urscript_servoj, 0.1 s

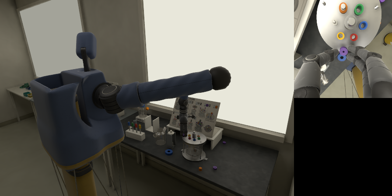R joints 108 51 -124 122 -68 -1 -61, 620 -305 191, 0 0 -100, -77 -64 0, 25, tips 0 -25 176, 15 24 178, -15 23 178. Torso joints 812. Base. Camera -448 -1109 954, 63 71 -33, 73 -68 -6
servoj([1.8921, 0.8865, -2.1659, 2.1371, -1.1803, -0.0126, -1.0703])
rq_move(212)
set_thumb([0.000, -0.025, 0.176])
set_index([0.015, 0.024, 0.178])
set_middle([-0.015, 0.023, 0.178])
set_torso([0.812])
set_base([0.000, 0.000, 0.0000])

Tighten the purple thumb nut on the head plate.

servoj([1.9080, 0.8798, -2.1883, 2.1397, -1.1650, -0.0087, -1.4818])
set_thumb([0.000, -0.024, 0.176])
set_middle([-0.015, 0.022, 0.178])
set_base([0.000, 0.000, 0.0002])
